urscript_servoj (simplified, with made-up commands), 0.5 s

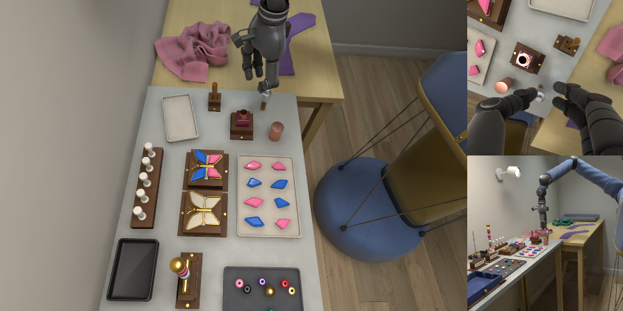R joints 128 32 -124 116 -68 23 -112, 687 -166 122, 1 -3 -100, 19 -98 3, 26, tips 0 -25 176, 15 23 178, -15 25 178. Torso joints 543. Camera 873 327 637, -14 -47 -87, -98 18 6
servoj([2.2427, 0.5560, -2.1635, 2.0196, -1.1817, 0.4001, -1.9589])
rq_move(211)
set_thumb([0.000, -0.025, 0.176])
set_index([0.015, 0.023, 0.178])
set_middle([-0.015, 0.025, 0.178])
set_torso([0.543])

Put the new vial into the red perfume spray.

servoj([2.2023, 0.5054, -2.2193, 1.7853, -1.2035, 0.4279, -2.1310])
rq_move(215)
set_thumb([0.000, -0.024, 0.176])
set_index([0.015, 0.022, 0.178])
set_middle([-0.015, 0.023, 0.178])
